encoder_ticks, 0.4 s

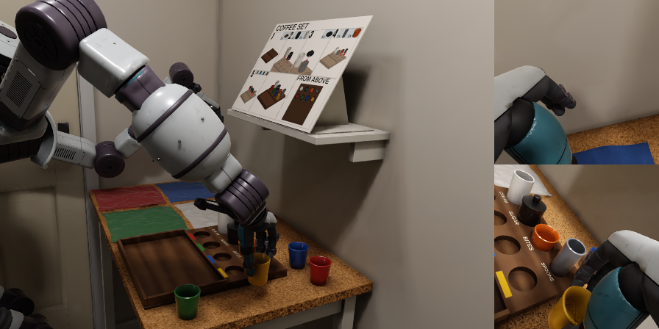R joints 38 127 -63 95 27 40 68, 437 -780 94, 10 3 -99, 94 32 10, 48, tips 21 22 153, 30 90 154, 6 90 154. L joints 96 -10 -27 87 3 -114 30, 839 -112 264, 0 0 -100, -100 0 0, 119, tips 21 13 152, 30 -130 154, 6 -130 154. Torso joints 336. Base. Camera -231 -1388 570, 69 68 -26, 71 -71 4
2483,3493,1336,3134,2351,2503,2823,48,21,22,153,30,90,154,6,90,154,3137,1936,1744,3036,2086,754,2384,119,21,13,152,30,-130,154,6,-130,154,336,0,0,2048

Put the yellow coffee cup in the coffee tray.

2502,3517,1330,3201,2311,2537,2767,33,22,36,151,30,80,152,6,85,153,3137,1936,1744,3035,2086,755,2384,119,21,13,152,30,-130,154,6,-130,154,336,0,0,2048
